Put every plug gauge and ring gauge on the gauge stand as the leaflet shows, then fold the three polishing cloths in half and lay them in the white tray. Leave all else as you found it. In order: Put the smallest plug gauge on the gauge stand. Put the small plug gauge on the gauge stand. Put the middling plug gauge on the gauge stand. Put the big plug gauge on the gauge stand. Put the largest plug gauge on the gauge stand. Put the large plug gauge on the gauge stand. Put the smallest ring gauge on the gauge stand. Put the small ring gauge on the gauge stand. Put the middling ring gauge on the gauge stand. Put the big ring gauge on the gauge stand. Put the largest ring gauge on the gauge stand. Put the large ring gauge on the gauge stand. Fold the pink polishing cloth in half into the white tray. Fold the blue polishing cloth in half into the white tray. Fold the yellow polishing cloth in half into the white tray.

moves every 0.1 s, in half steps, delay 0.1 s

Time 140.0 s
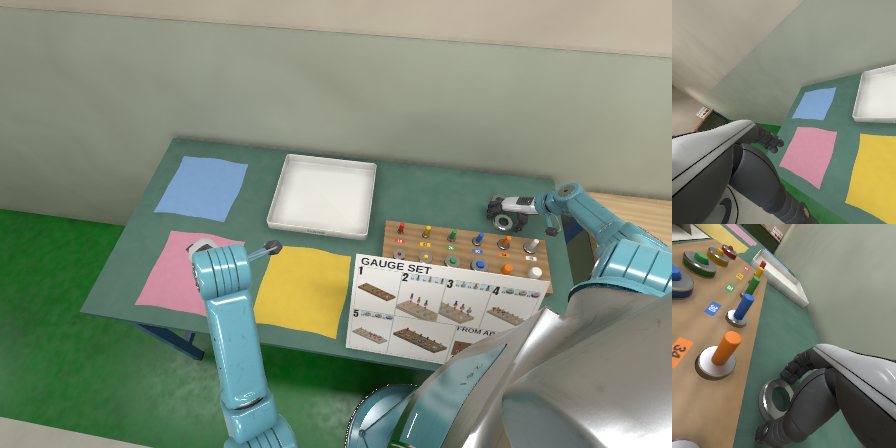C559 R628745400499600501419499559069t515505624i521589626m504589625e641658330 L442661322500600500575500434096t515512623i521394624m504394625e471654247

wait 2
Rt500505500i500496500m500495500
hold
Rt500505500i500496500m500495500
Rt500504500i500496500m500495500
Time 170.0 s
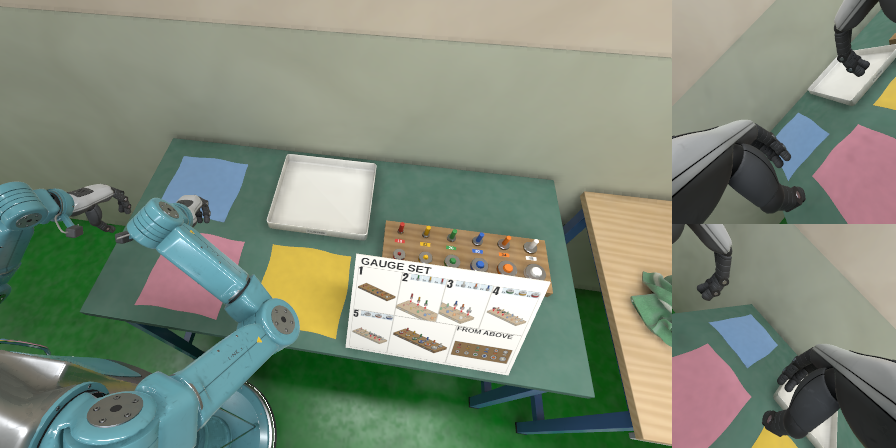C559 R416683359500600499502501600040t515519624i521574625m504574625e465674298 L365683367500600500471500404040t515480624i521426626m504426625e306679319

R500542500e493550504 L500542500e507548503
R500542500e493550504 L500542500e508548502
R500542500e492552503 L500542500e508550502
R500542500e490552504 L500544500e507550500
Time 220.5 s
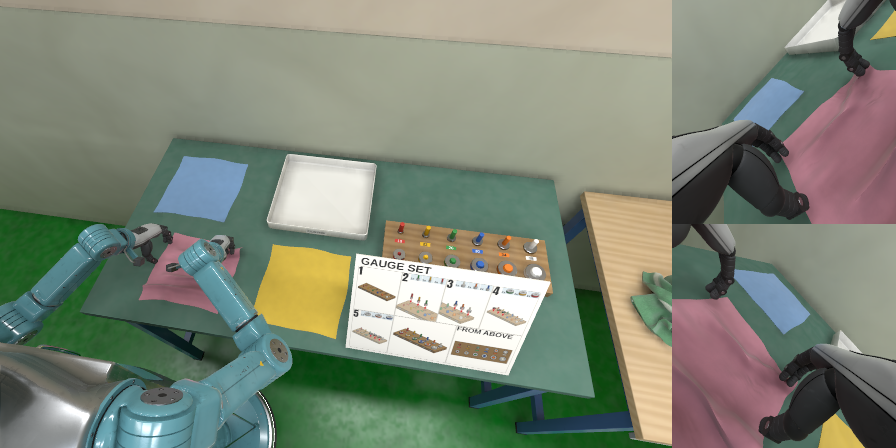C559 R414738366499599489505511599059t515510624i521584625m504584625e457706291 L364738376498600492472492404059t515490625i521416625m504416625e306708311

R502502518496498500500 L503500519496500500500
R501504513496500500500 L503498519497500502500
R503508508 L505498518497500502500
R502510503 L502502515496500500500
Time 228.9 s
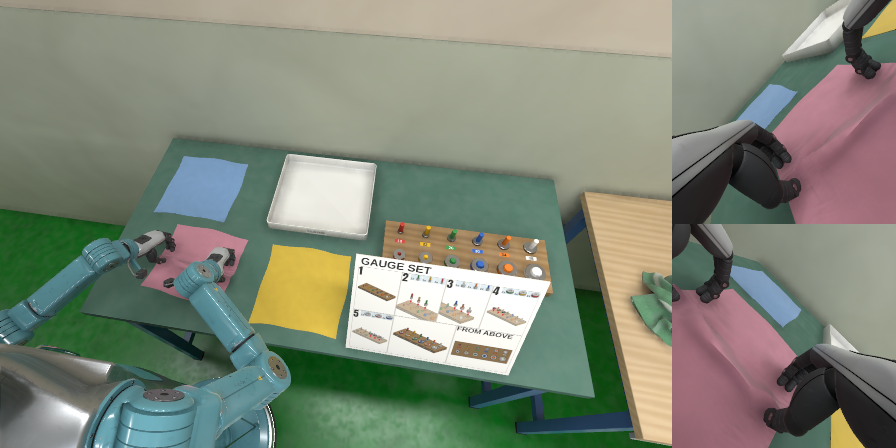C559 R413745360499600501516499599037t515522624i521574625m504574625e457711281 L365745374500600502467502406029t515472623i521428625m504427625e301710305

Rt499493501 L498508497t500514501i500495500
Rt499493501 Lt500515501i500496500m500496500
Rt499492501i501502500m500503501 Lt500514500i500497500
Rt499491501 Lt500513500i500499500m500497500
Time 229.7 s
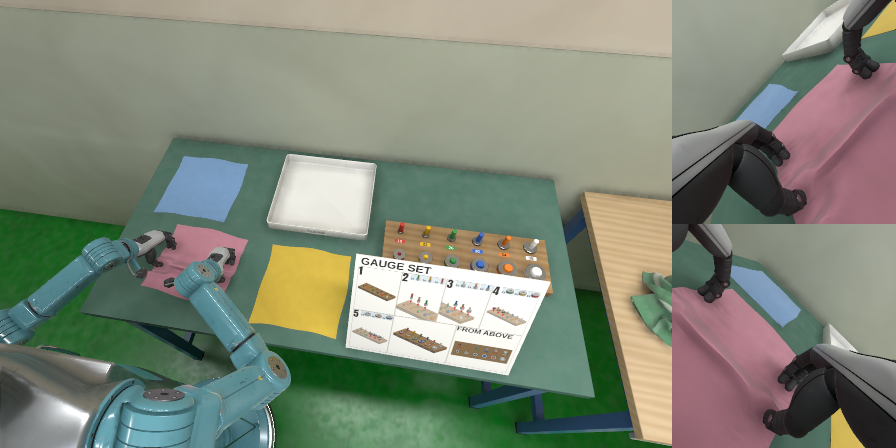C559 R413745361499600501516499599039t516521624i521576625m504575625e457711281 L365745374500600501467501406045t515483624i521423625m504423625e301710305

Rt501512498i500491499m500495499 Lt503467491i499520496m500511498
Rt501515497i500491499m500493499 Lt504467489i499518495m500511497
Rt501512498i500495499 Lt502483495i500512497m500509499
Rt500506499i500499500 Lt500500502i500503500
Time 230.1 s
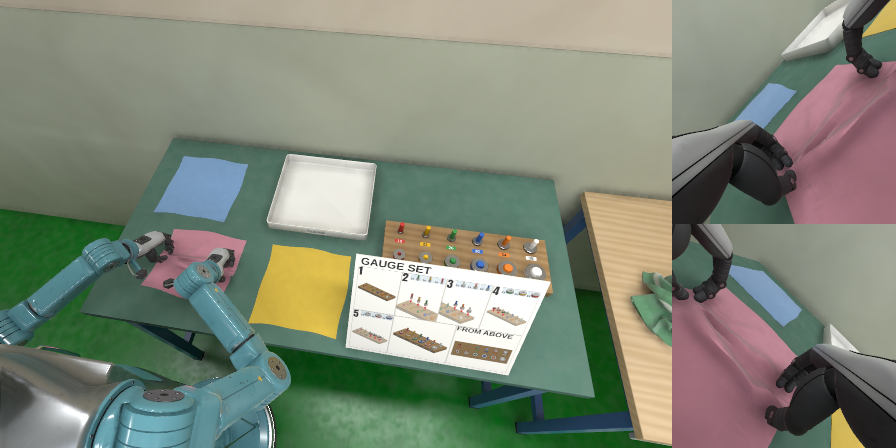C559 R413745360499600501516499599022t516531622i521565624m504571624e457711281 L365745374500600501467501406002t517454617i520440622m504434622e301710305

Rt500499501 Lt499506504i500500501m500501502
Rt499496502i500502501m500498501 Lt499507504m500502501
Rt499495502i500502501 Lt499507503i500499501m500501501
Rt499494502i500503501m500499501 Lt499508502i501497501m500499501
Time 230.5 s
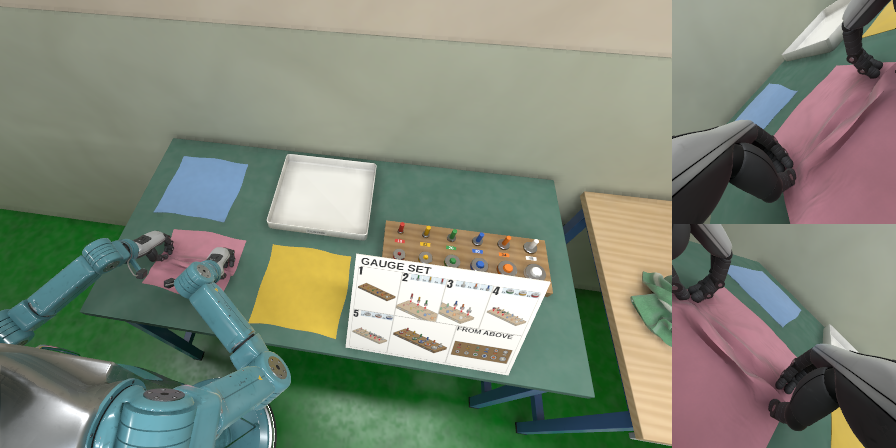C559 R413745361500600502516498599019t516534623i521566624m504570624e457711281 L365745374500600502467502406005t516459621i520440623m504437624e301710305

Rt499491502i500504501m500501501 Lt499513503i501492502m500495501
Rt499490501i500504500 Lt499517503i501490502m500492501
Rt499489501m500502500 Lt499516502i500490501
Rt500489501i500503500 Lt499516502i500491501m500493501
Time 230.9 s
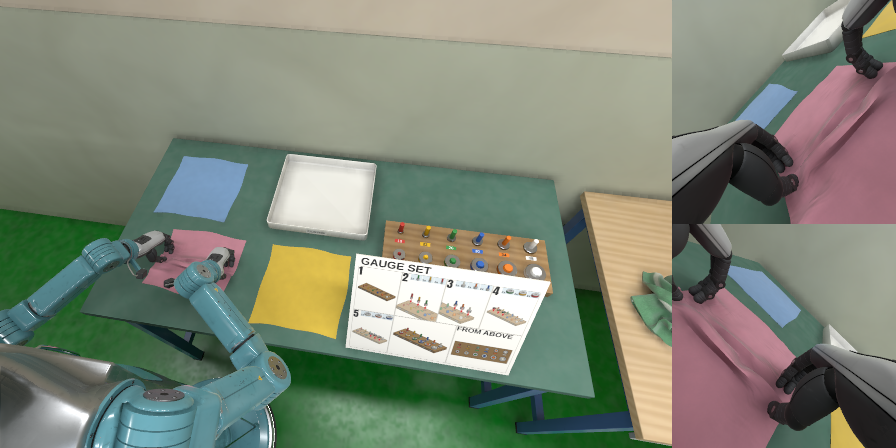C559 R413745361500600502516498599025t515530623i521570625m504570625e457711281 L365745374500600502467502406019t515468623i521435625m504432624e300710305

Rt500489501i500501500 Lt500513501i500491501m500495501
Rt500489502m500502501 Lt500512502i500493501
Rt500493502i500499501m500500501 Lt500506502i500498501m500500501
Rt500502500i500498500 Lt500496500i500503500m500501500
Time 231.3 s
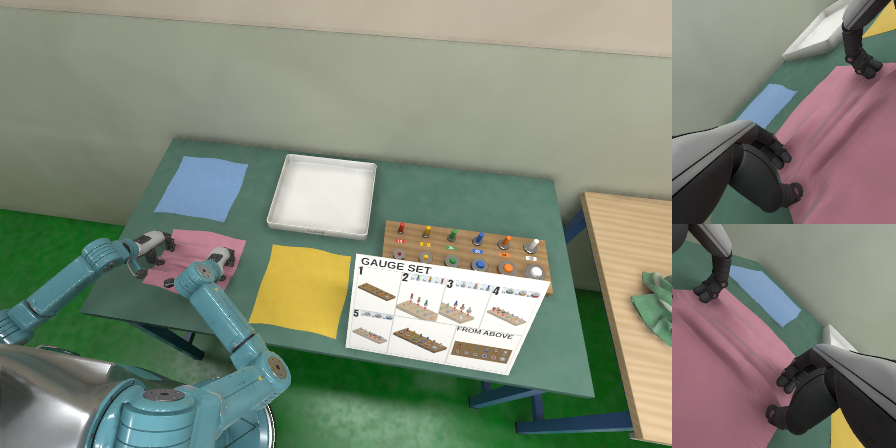C559 R413745361499600502516498599029t515526623i521571625m504571625e457711281 L365745374500600502467502406033t515476624i521428625m504428625e301710305

Rt501510498i500493498m500497499 Lt501486497i500510498m500504499
Rt501515496i500490497m500495498 Lt502478494i500515496m500507498
Rt501511498i500494499m500495499 Lt502481495i500510497
Rt500502500i500499501 Lt501492498i500503499
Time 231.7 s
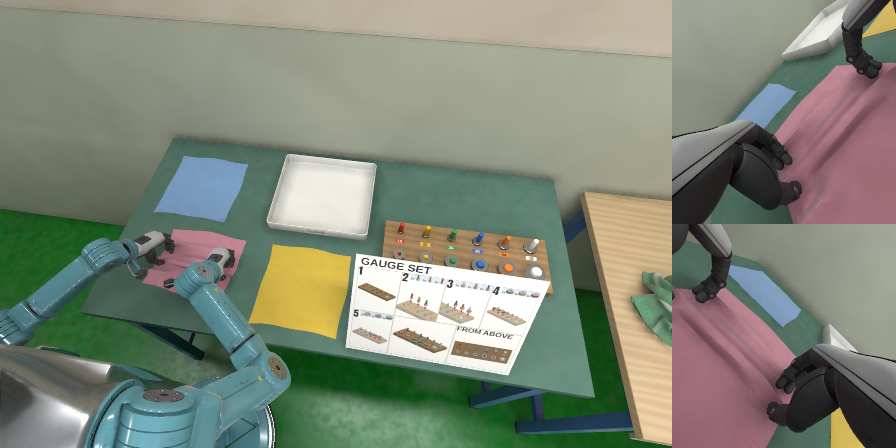C559 R413745361500600502516498599014t516537621i521563623m504569624e457711281 L365745374500600501467501406011t516462621i521440623m504432624e301710305

Rt499496502i500502501 Lt500503502i500498502m500502501
Rt499495502i500502501m500498501 Lt499506503i500496502m500501501
Rt499496502 Lt499507503
Rt500496501i500502500 Lm500502501
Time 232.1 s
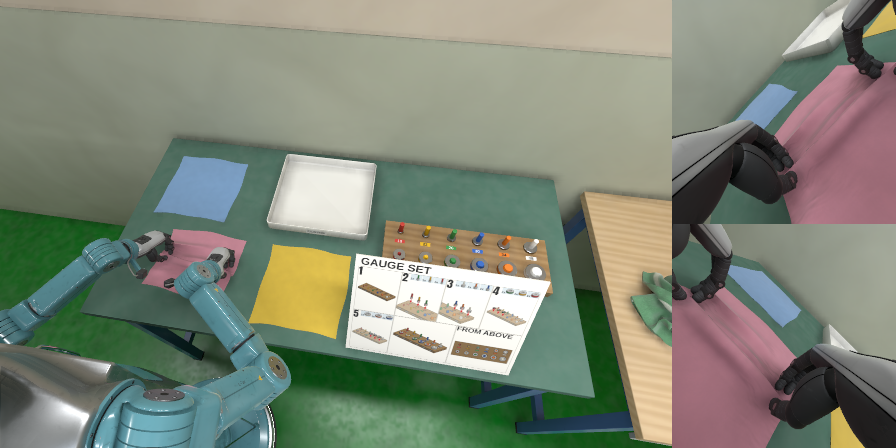C559 R413745361500600502516498599016t516535623i521564625m504569625e457711281 L365745374500600502467502406012t516463622i521439624m504433624e301710305

Ri500501500m500497500 Lt500504501
hold
Rt499496501 Lt500504501i500498501m500501500
Rt499494501i500501500m500498500 Lt500506501i500497501m500500501
Rt499493501i500502500m500499500 Lt499508501i500496501m500499500
Rt499492501 Lt499508501
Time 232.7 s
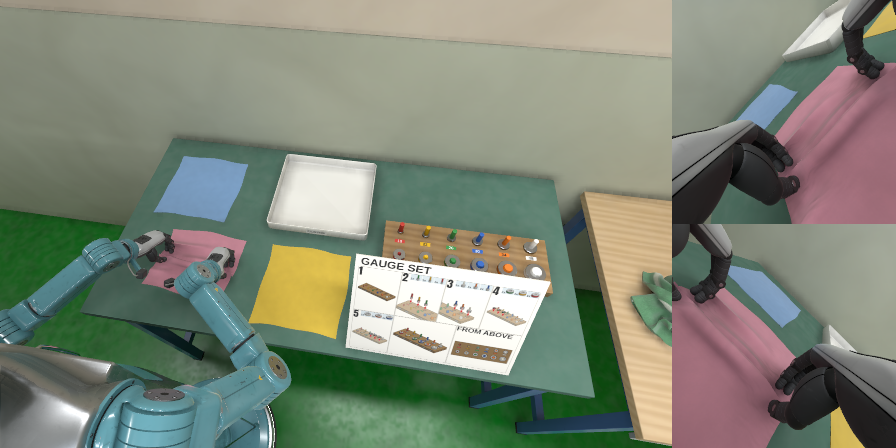C559 R413745361500600502516498599020t515532623i521566625m504568625e457711281 L365745374500600502467502406018t516468623i521435625m504433625e301710305

Rt500492502i500501501 Lt499508501
Rt500496502i500500501m500498501 Lt500504501i500499500m500502500
Rt500501500i500499500m500499500 Lt500498500i500502500m500501500
Rt501512496i500491497m500494498 Lt501490498i500507498m500503499
Rt502521492i499485495m500491497 Lt502483495i499511497m500506498
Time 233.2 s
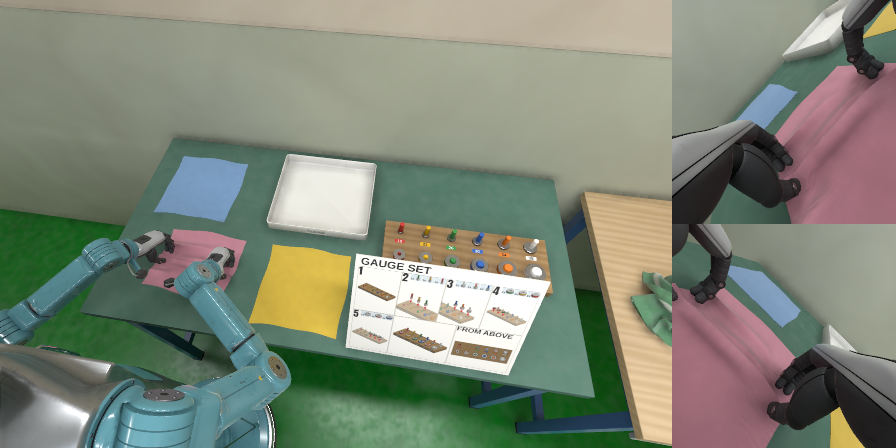C559 R413745361500600502516498599018t515534623i521565625m504568625e457711281 L365745374500600502467502406018t515468623i521436625m504433625e301710305

Rt502521492i499486496m500490497 Lt502480493i499513496m500508498
Rt503521490i499487495m500489497 Lt502479491i499514495m500510497
Rt502518491i500488495m500490497 Lt502480490i500515494m500510497
Rt502519491i500486494m500490497 Lt503479490i500517493m500509497
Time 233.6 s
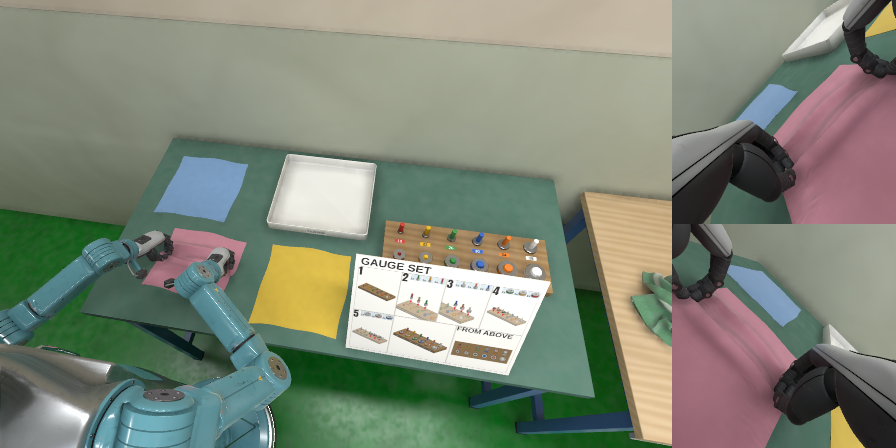C559 R413745360500600501516499599000t516550617i520556622m504558622e457711281 L365745374500600502467502406000t516456620i520442623m504440623e301710305

Rt502514493
Rt502509497i499489497m500498500 Lt502480490i498518493m501507498
Rt500487507i500503503m500502504 Lt502478488i497520491m501508497
Rt500489507m500501504 Lt502477488i498521491m501508497
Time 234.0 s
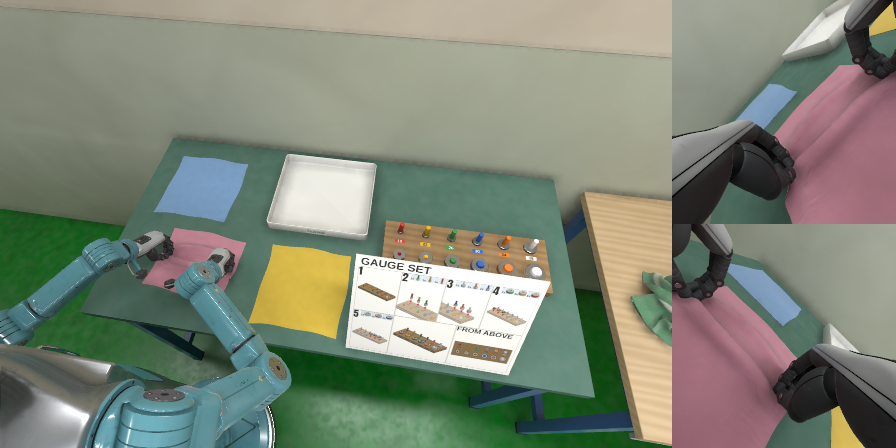C559 R413745360500600501516499599000t515549619i521556623m504555623e457711281 L365745374500600502467502406000t516455620i519442624m504442623e301710305

Rt500493505i500501502m500499502 Lm500508497
Rt501498503i500499501m500497501
Rt501499502i500497501m500496501 Lt503476487i500522490m500509496
Rt501501501i500495500m500496500 Li500523490
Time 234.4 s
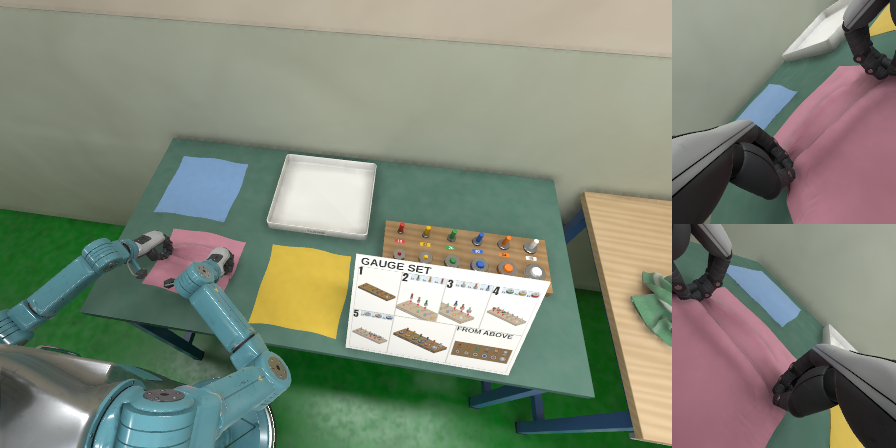C559 R413745360500600502516498599000t514545624i521556626m504553626e457711281 L365745374500600502467502406000t517454620i521442625m504444623e301710305

Rt501502501i500494500m500494500 Lt503476487m501508497
Ri500493498m500494499
Ri500492498m500497499 Lt503477487i499523489m501507497
Rt503516494i498485494m501492496 Li499524489m501508497
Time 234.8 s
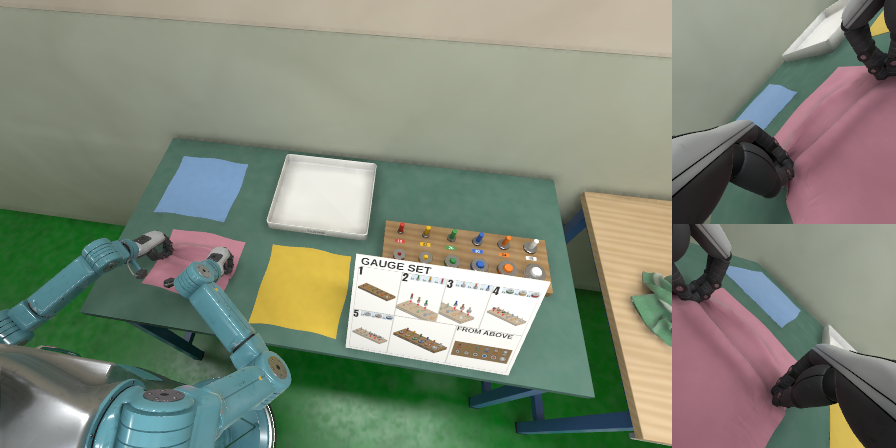C559 R413744361500600502516498599000t514545625i522553626m503550626e457711281 L365745374500600502467502406000t516452620i520443625m504445623e301710305

Rt505530486i497477490m502488494
Rt506538479i496472485m502485492
Lt503476487
hold
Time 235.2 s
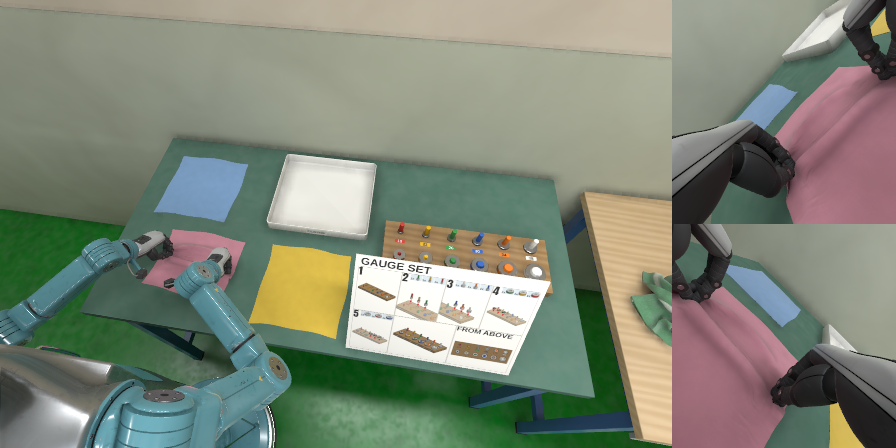C559 R413745360499600502516499599000t514548624i522550626m504548625e457711281 L365745374500600502467502406000t517452620i522443625m504446623e301710305

Lm500508496
Li497524488
Lt503476486i497525488m500509496
hold
hold
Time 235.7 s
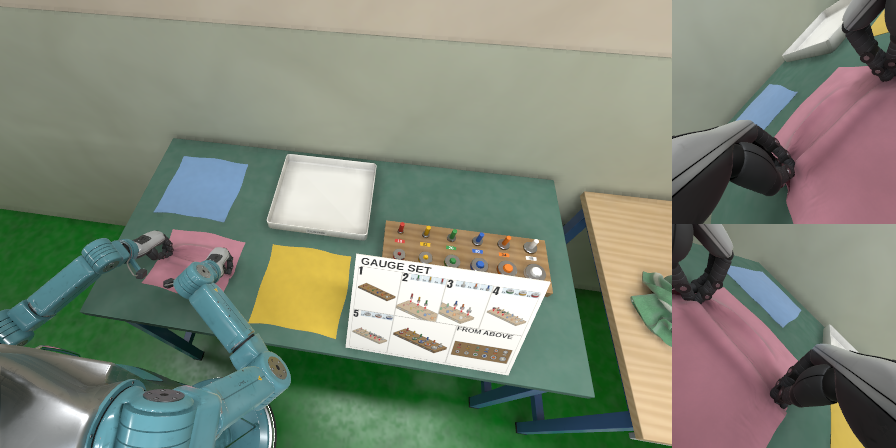C559 R413745360499600502516498599000t513549624i522549625m503547625e457711281 L365745374501600502467502406000t517452620i522443626m503447623e301710305

Lt503475486
R502508499
R502502499 L497504499
R503496501 L497496499i498526487m502509496
R503490501 L497492499
R500484500 L497488499t503475485
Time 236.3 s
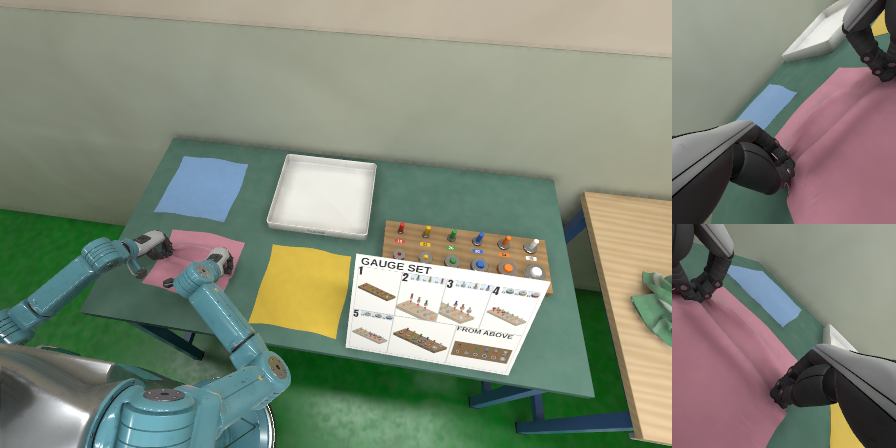C559 R413744360500600501516499599000t513549624i522549625m503547625e457711281 L365744374500600501467501406000t516450620i521444625m504448623e301710305

R500482500 L498484501t504477486
R500484500 L499482503
R500486500 L501484502
R500484500 L500484500
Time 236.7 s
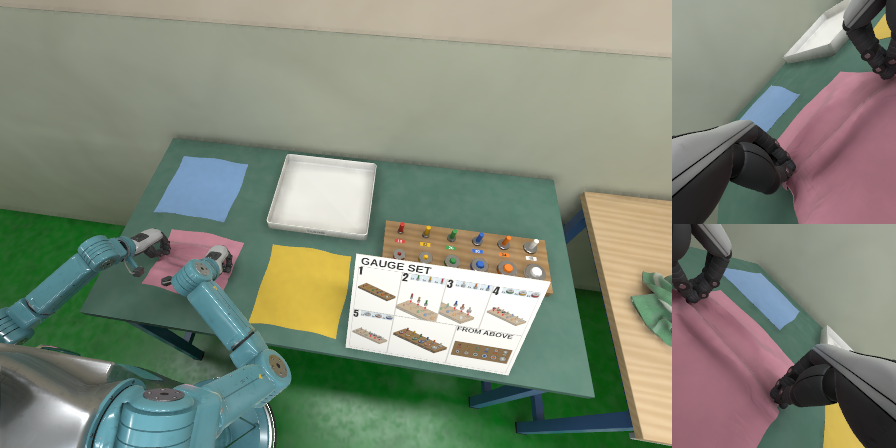C559 R413741360500600501516499599000t513549624i522549625m503547625e457710282 L365741374500600501467501405000t515449620i521445625m505450622e301709307

R500484500t502494501i499501500m501503500 L500486500
R500488500 L500488500
R500494500 L500492500i498524488
R500498500t501506497i499492497m500498499
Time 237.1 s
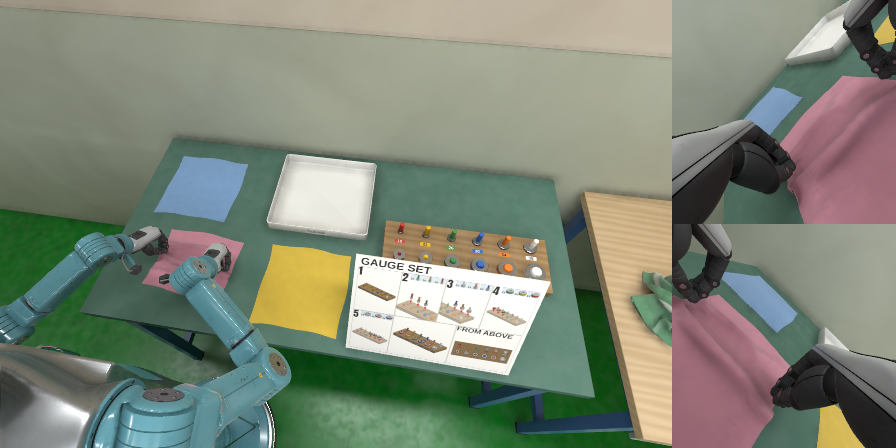C559 R413738360500600501516499599000t514545624i522553626m504549625e457710283 L365738374500600501467501405000t515449620i521445625m505450622e301709307

Rt502511495i499489496m500497498 Lt503484491i499519491m499503498
Rt501507497i499492497m500498499 Lt502491495i498513495m499501500
Rt501502499i499496499m500501500 Lt501498498i501509497m499498501
Rt500499499i499498499 Lt501506501i504505499m500495502
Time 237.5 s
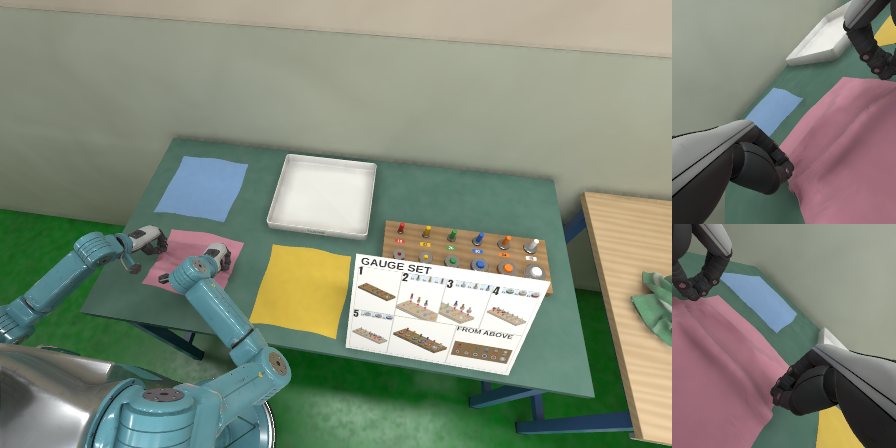C559 R413738360500600501516499599000t514546623i522552626m504549625e457710283 L365738374500600501467501405000t514450620i519444626m504450623e301709307

Ri500498499 Lt500509502i501501500m499494503
Rm499501501 Lt499508502
Ri500499499 Lm500498501
Rt501502499i500502500m500502500 Lt500503501m500499500
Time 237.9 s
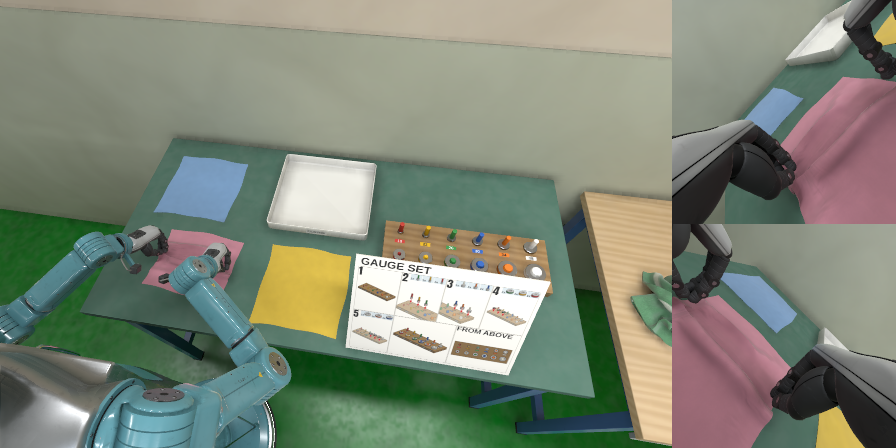C559 R413738360500600501516499599000t513542623i522549625m503550625e457710283 L365738374500600501467501405000t514458621i522445626m503445625e301709307

R501502497t501493501i501512503m500509501 L502502496500502500500t500510502i500491501m500492501
R500502496500502500500t501481501i502521502m500520502 L504502495t500521502i500481501m500482501
R500502496t501476500i502527501m500518500 L504502495500502500500t500525502i500477500m501484500
R500502496t500482500i500519500m500515499 L502502496500504500500m501485499
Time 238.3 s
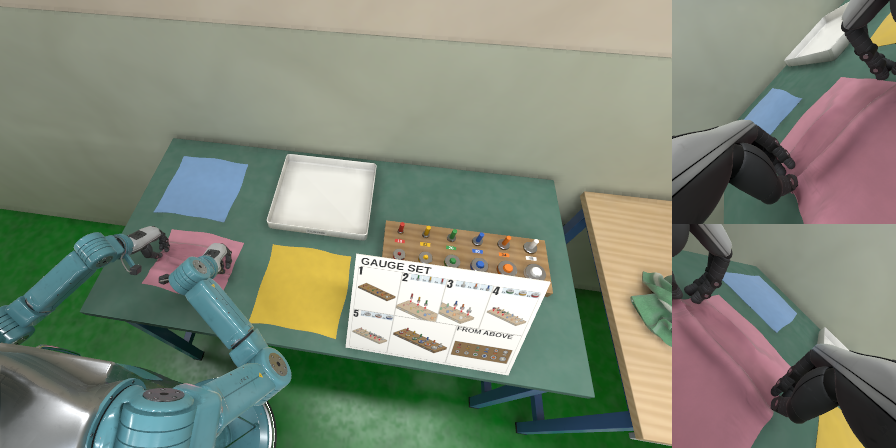C559 R413738360500600501516499599008t514535624i522558628m503559626e457710282 L365738373500600501466501406015t514467623i522437627m503437626e301709307

R500502496i499509499m501508499 L502504496t501509500i500492499
R500502496t500498500i498502499 L504504495502502499500
R500504496t501500500i499499498 L504502495502502499500i500500499
R501504494 L502502496500504500500
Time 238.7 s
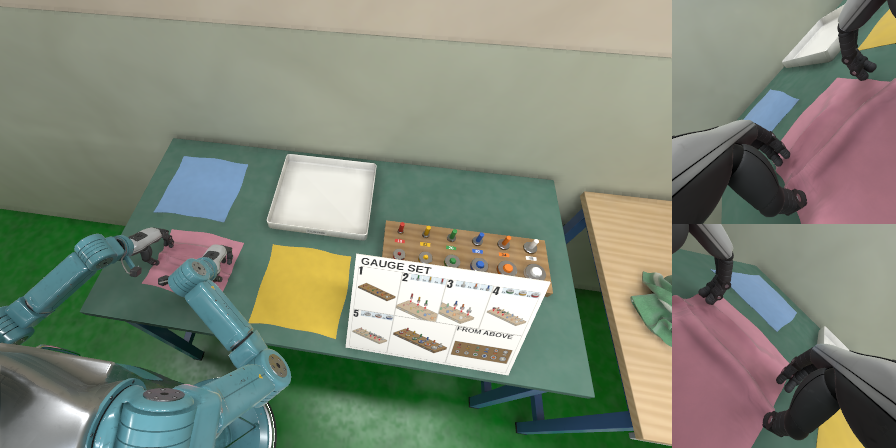C559 R413738359500600501517499599042t514518624i522575626m504574626e457710281 L366738372500600502464502407048t515485624i522421626m504422625e300709306

R501502494502502499500 L502502496
R500502496t501501501 L502502496500502500500
R500502496 L504504495500504500500
R500502496t500501500 L504504495
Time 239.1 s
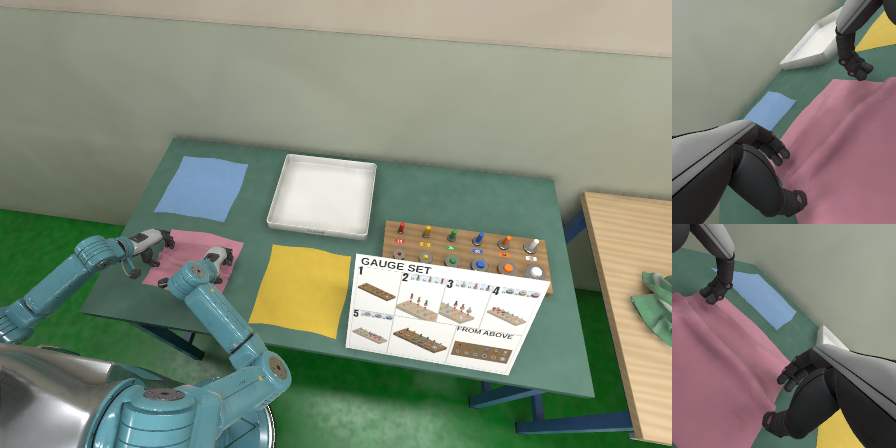C559 R413739358500600502518498598041t515519624i522575625m504574626e457711280 L367739371500600502462502407048t515485624i522422625m504422625e300709306

R500504496 L502502496500502500500
R500504496 L503502498500504500500
R500506496 L503504498
R501508497 L502506496500502500500
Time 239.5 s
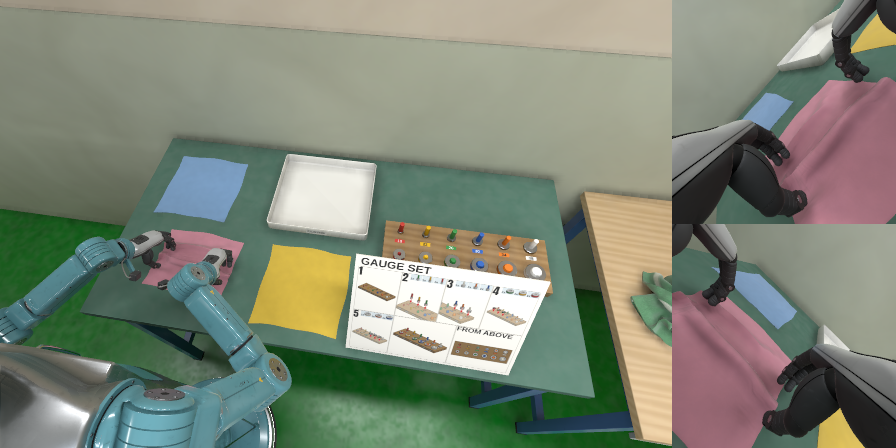C559 R413740357500600502518498598040t515520624i522575625m504574626e457711279 L367740371500600502460502408048t515485624i522422625m504422625e300709306

R502512499 L502512496
R500516500 L502516499
R498516501e504500500 L500518500
R498516501 L500516500
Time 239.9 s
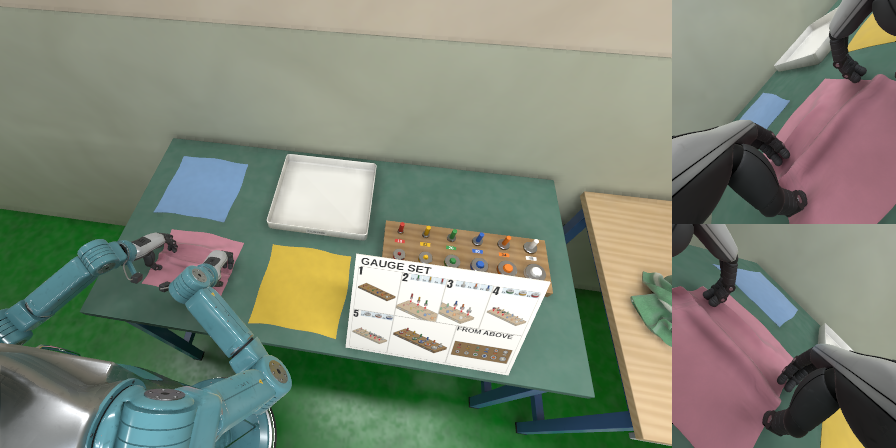C559 R413742356500600502518498598040t515520624i522575625m504574626e458711279 L368742370500600502459502409048t515485624i522422625m504422625e300710305

R500514500 L500516500
R499512498 L500512500
hold
L500504500
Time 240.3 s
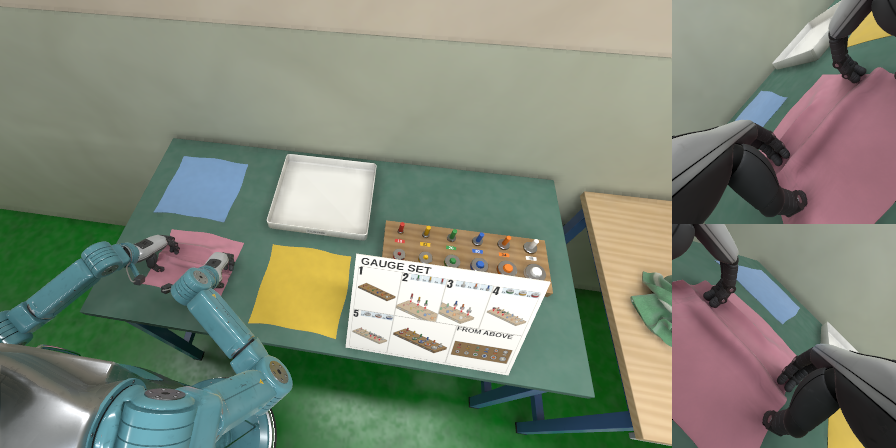C559 R413745356500600502518498598040t515520624i522575625m504574626e458711278 L368745370500600502459502409048t515485624i522422625m504422625e300710304

hold
Lt500499501
Rt500503500i500496500m500495499 Lt500495500i500504500m500504500
Rt500504500i500495500 Li500505500m500505500
Rm500495500 Lm500505500
Rt500504500i500495500m500496500 Lt501495500i500504500m500505500
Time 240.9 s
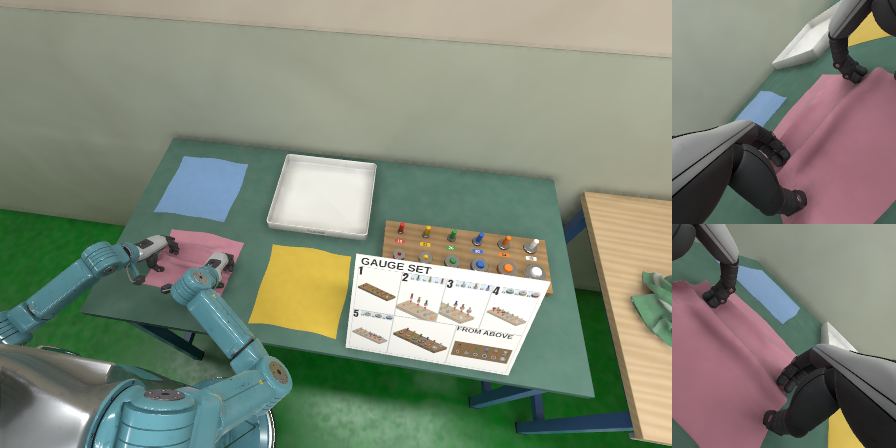C559 R413745356500600502518498598035t515521624i522571625m504570625e458711278 L368745370500600501459501409044t514484624i522425625m504426625e300710304

Rt501504500i500495500m500496500 Li500504500m500505500
Rt501505500i500495500m500495500 Li500504500m500505500
Ri500495500m500495500 Lt501500500i500504500m500505500
Rt501503500i500495500m500495500 Li500504500m500505500
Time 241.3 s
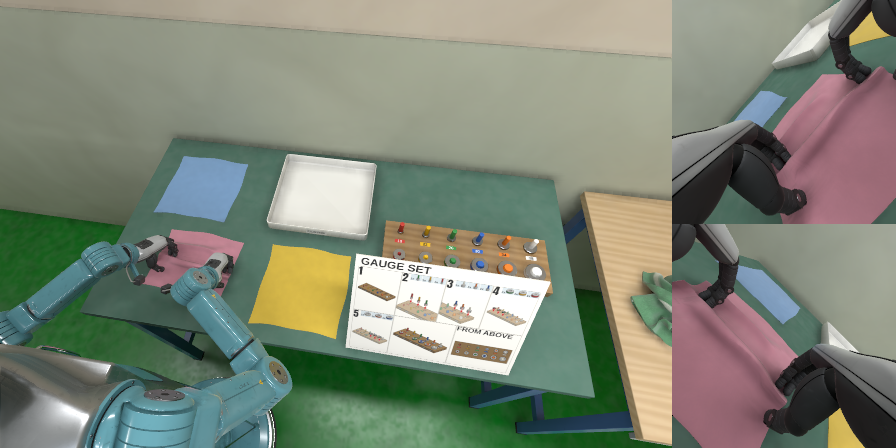C559 R413745356500600502518499598029t515522625i522565625m504565625e458711278 L368745370500600501459501409038t514484624i521430625m504431625e300710304

Rt501501500i500495500m500495500 Li500504500m500505500
Ri500495500m500495500 Li500504500m500505500
Ri500495500m500495500 Li500504500m500505500
Ri500494500m500495500 Li500504500m500505500
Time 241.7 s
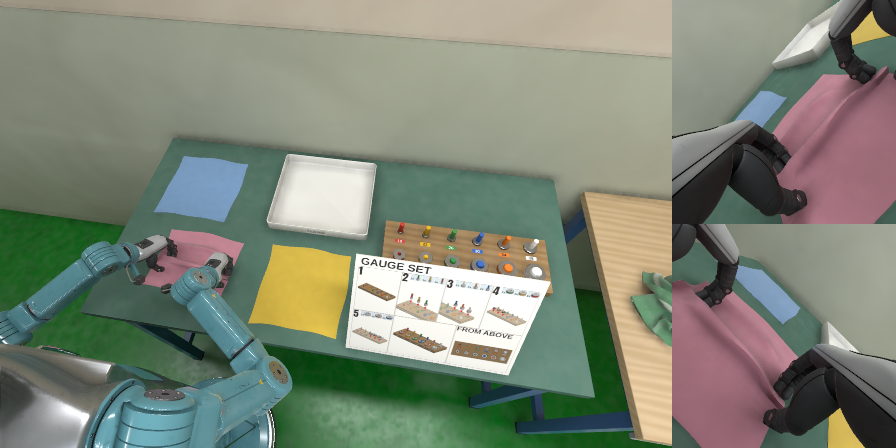C559 R413745356500600502518499598023t515521625i522560626m504559625e458711278 L368745370500600501459501409034t515485624i521435625m504437625e300710304

Ri500494500m500495500 Li500504500m500505500
Ri499494500m500495500 Li500504500m500506500
Ri499493499m500495500 Li500504500m500506499
Ri500492499m500495500 Li500504500m500506499
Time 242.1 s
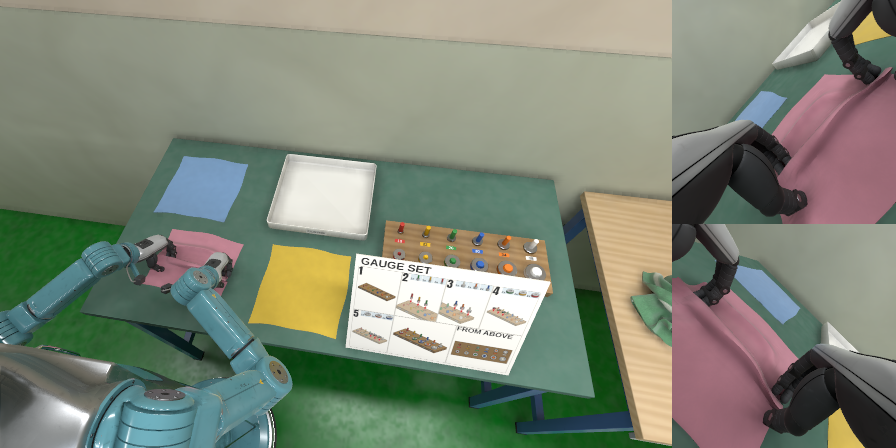C559 R413744356500600502518498598018t515521625i521555626m504553625e458711278 L368745370500600502459502409029t515485624i521440625m504442626e300710304

Ri500493498m500495500 Li500504500m500506499
Rt501508499i500497499m500499499 Li500504500m500505500
Rt501512499i499496499m500498499 Li500505500m500505500
Rt501515498i499497499m500498499 Li500505500m500505500
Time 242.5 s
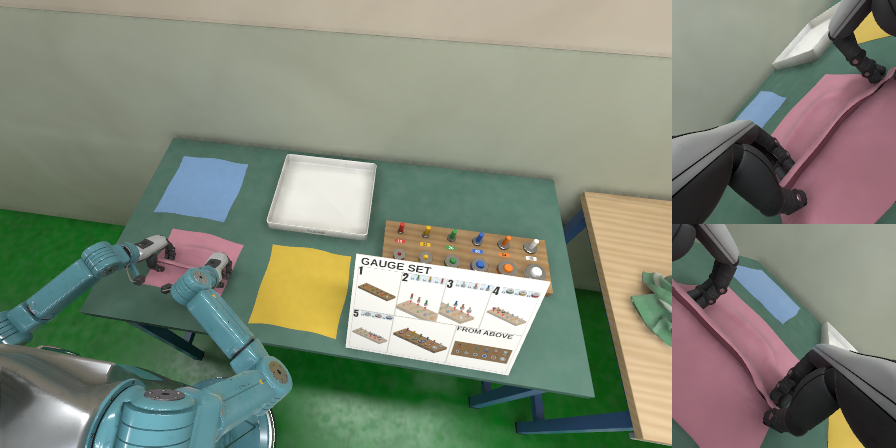C559 R413745356500600502518498598011t515521625i521546624m504548625e458711278 L368745370500600502459502409023t515484624i522444625m504448625e300710304

Ri500497499m500497499 Li500506500
Rt501511498i500497499 L499504498i499507499
Rt501510498m500497500 Li499507498
Lt500490499i499505498m500502499
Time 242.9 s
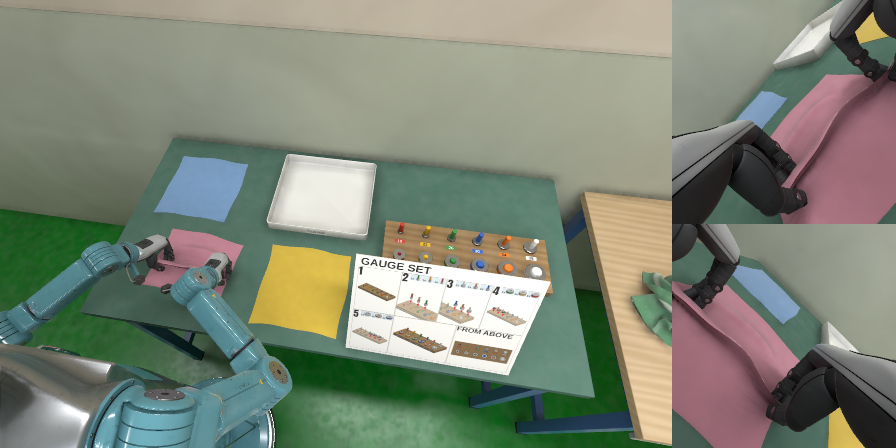C559 R413745356500600501518499598002t515529624i521544623m504547624e458711278 L368745370500600502459502409018t515484624i521449626m504453625e300710304

Rm500497499 Lt501487499i500504498m500503499
Rt501510498 Lt501487499i500503499
Lt501489499
Lt500491499i500503499
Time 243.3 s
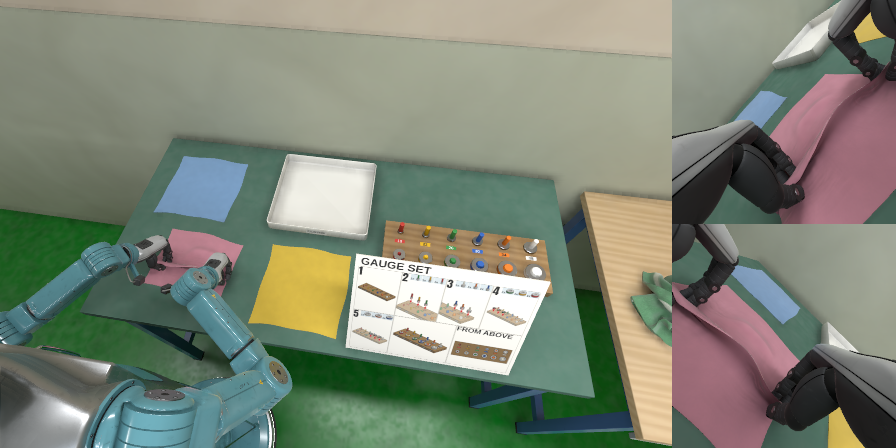C559 R413745356500600502518498598001t515529625i521544624m504546625e458711278 L368745370500600501459501409005t515475624i521454624m504456624e300710304

Lt500492499i500503499
Rt501510498 Li499503499
hold
Lt500493499
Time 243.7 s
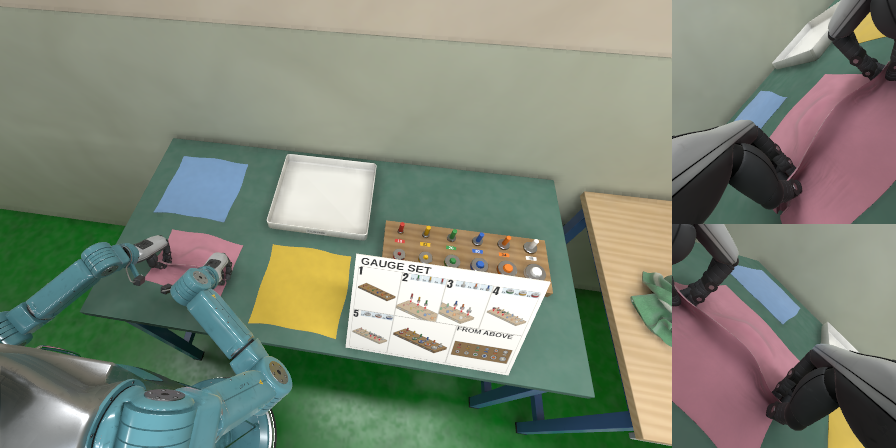C559 R413745356500600502518498598001t515529625i521545624m504546625e458711278 L368745370500600501459501409000t515472624i520456623m504456624e300710304

hold
Ri500498499m501499499 Lt500494499i500501500m500499500
Rt501506498i500506501m500506500 Lt500496499i501494502m500492501
R501502502t500501499i500516502m500516501 L499502503t500499500i501483502m500484501
Rt500498500i500518502 L499500503t500501500i501482502m500482501
R501500502i500518500m500514500 L499498503t500502500i500483500m500486500
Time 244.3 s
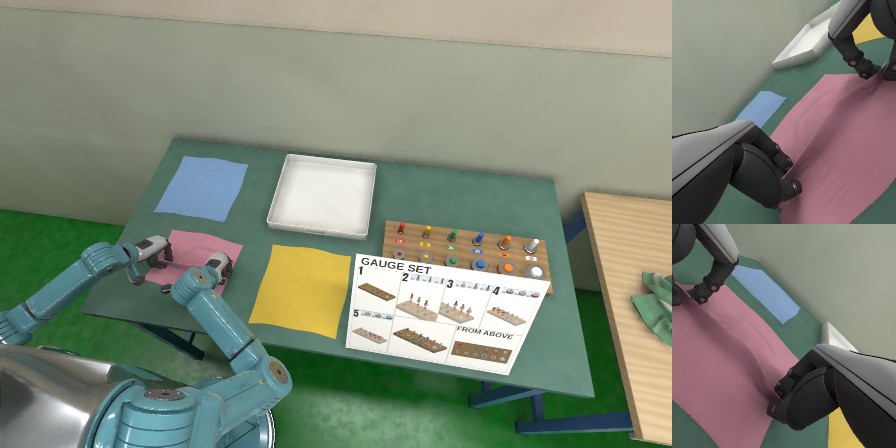C559 R413745356500600502518498598011t515530624i521555625m504558625e458711278 L368745370500600501459501409013t515472624i521445625m504442625e300710304

R501498502t500496501i500515500m500509500 Li500487500m500492500
Rt500498501i500506500m500504500 L500498500t499500500i500495500m500497500
R500496500t500493500i500506500m500506500 L500496500t500505500i500493500m500493500
Rt500488499i500508500m500510500 L500496500t500510500i500490500m500489500
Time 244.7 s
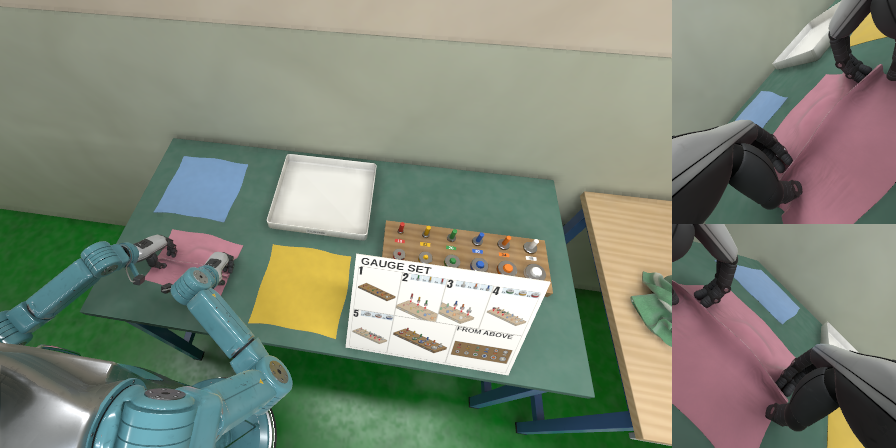C559 R413744356500600502518498598026t515527625i521568625m504567625e458711278 L368744370500600502459502409025t515473624i521433625m504433625e300710304

R500494500t500484499i500513500m500515500 L500494500502500499500t500515500i500485500m500484500
R500494500t500483500i500516500m500517500 L500494500t500518500i500483500m500483500
R500492500502498499500t500483500i500517500m500517500 L500494500502498499500t500518500i500483500m500482500
R500492500t500483500i500518500m500517500 L500492500t500519500i500483500m500482500
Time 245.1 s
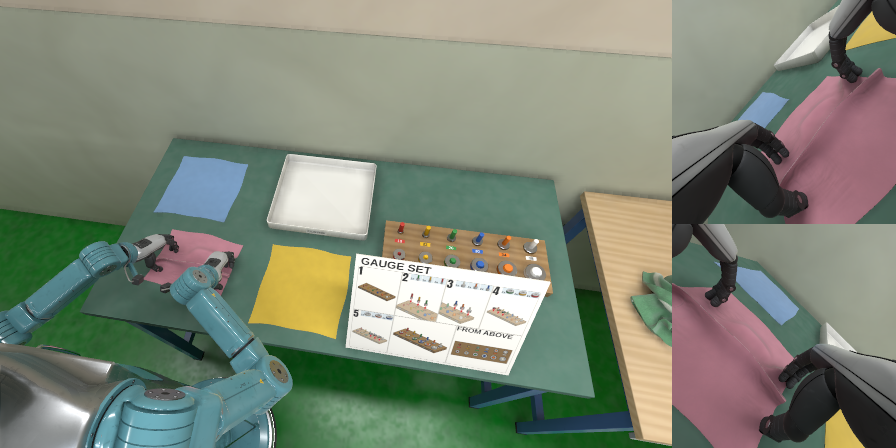C559 R413743356500600502517498598064t515507624i521586626m504586625e458711279 L367743370501600503460503408065t515493624i521413625m504413625e299710304

R500494500503498501500t500484500i500518500m500518500 L502492499t500518499i500486500m500482500
R500494500t500486499i500513499m500515500 L500494500502498499500t500514499i500490500m500487500
R502494499i500507499 L500494500i500492499
R500494500502498499500i500503499 L500494500
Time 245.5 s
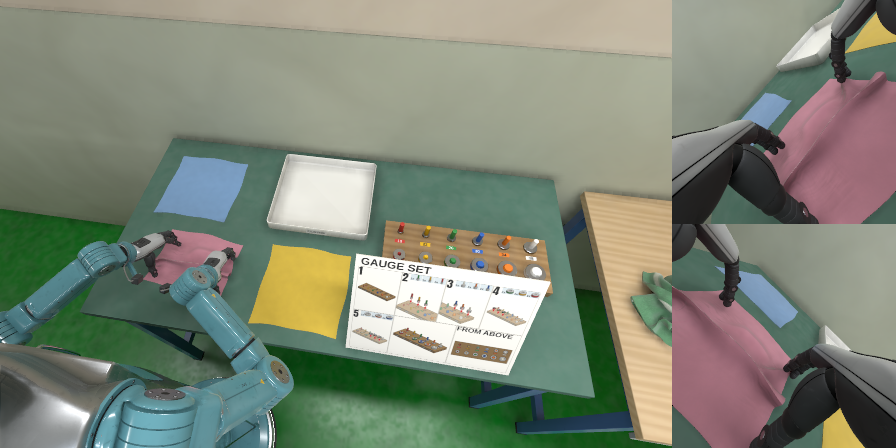C559 R413741356500600503516497599096t515489623i521605624m504606626e458711278 L368741370502600503461504408096t515512623i521396625m504395625e300710304

R500494500 L500492500
R500494500 L500492500502498499500
R500492500 L500494500
R497494499502498499500i500503499 L497496499502498499500
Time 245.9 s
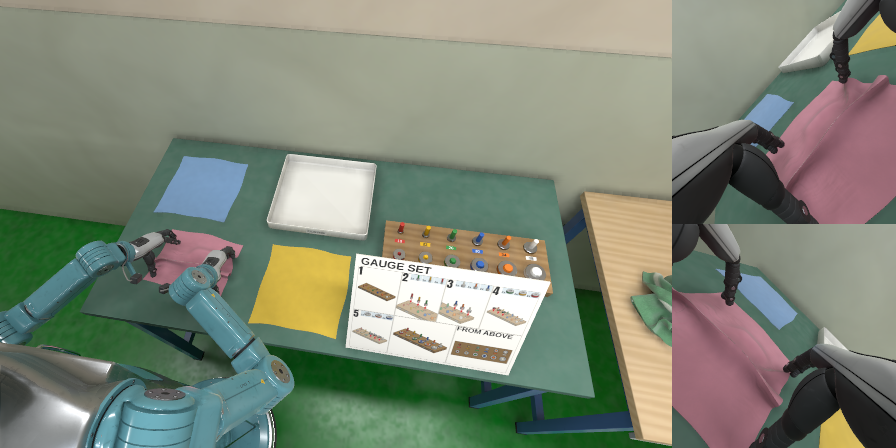C559 R413740356500600504515496599096t515488623i521602625m504607626e459711279 L368740370502600504462505408096t515512623i521396625m504394625e300710304

R494496499503498501500 L496498500503498498500
R493500497503500501500 L493502500504500500500
R492502495504500500500 L493504500504500500500
R491504496 L493506500
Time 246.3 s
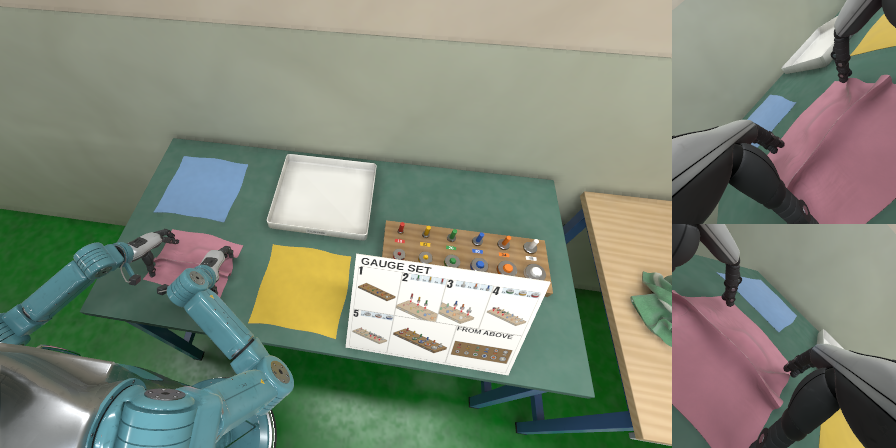C559 R412740356501600507515493599096t515488623i521604625m504607626e458711278 L366740370503600507462508408096t515512623i521396625m504394625e298710303

R492504498502500499500 L493508500503500498500
R492504498502500499500 L494510502
R492504498503500501500 L496510500
R493506497503500501500 L500510500
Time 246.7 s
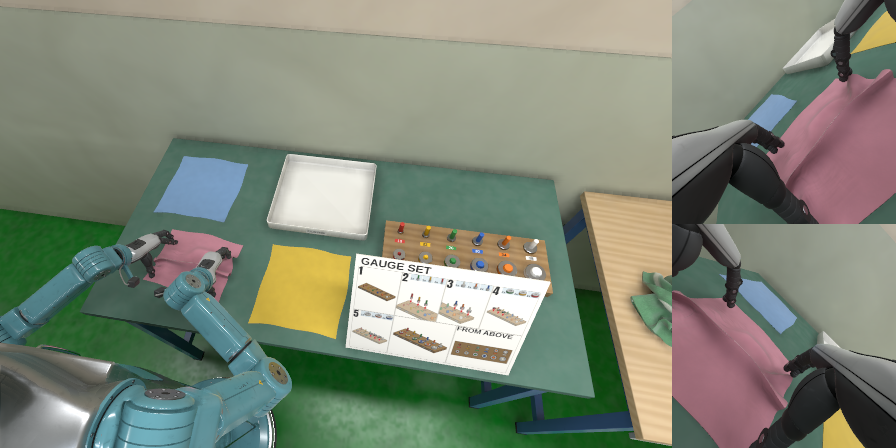C559 R410740356501600508514492599096t515488623i521604625m504607626e457712277 L365742370504600509463509408096t515512623i521396625m504394625e297711301

R496510498 L500512500
R497512499 L500512500
R498512501 L501510497
R500510500 L498508494
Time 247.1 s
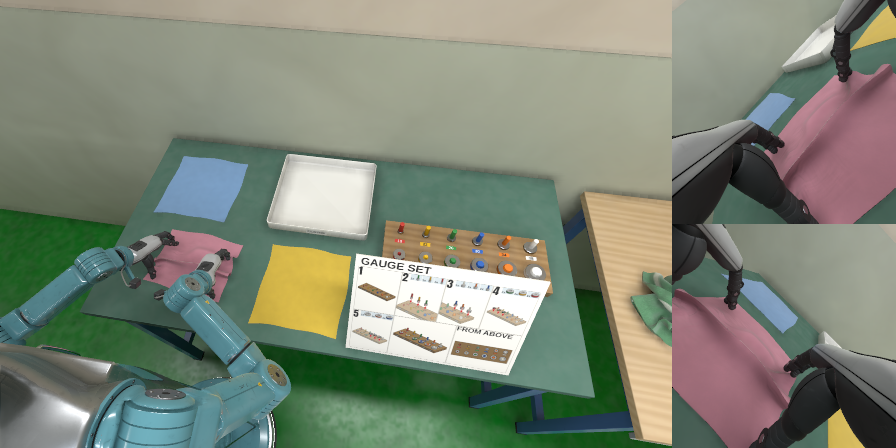C559 R409743355501600509515491599096t515488623i521604625m504607626e457712276 L365744370504600509463509408096t515512623i521396625m504394625e297711300

R500510500 L497506488
R501510497 L496504483t501501500
R497506492 L496504479e488500489
R496504486 L495506477t502504499e487500487
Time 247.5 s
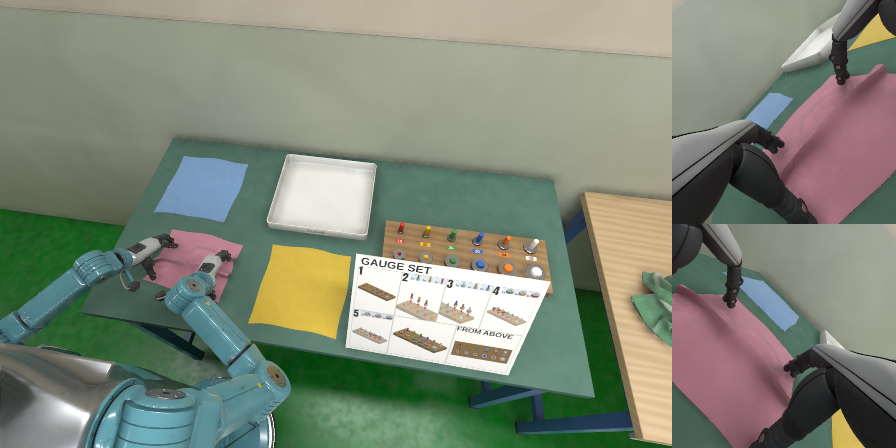C559 R409744355501600509515491599096t515489623i521604625m504607626e457713276 L365744368504600508462509408096t514510624i521396625m504394625e295711299

R495504482 L494504480t502504499e489502486
R496504479t501498500 L494504480t502505498e490502485
R496504479 L496504479t502506498e490502485
R496504479t501495499 L496504479
